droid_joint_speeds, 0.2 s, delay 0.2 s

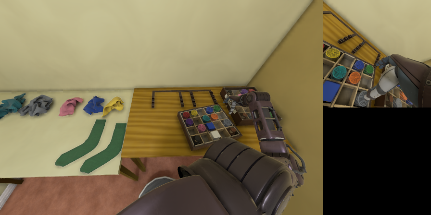R joints -31 44 57 94 52 -68 0, 260 -608 1030, 0 0 -100, 82 -57 0, 75, tips 13 -5 104, 20 83 106, 5 83 105, -8 34 55, -18 33 50. Torso joints 827. Base. Camera 114 -43 1548, 54 -32 -78, -52 -85 0

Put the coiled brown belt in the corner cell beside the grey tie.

done
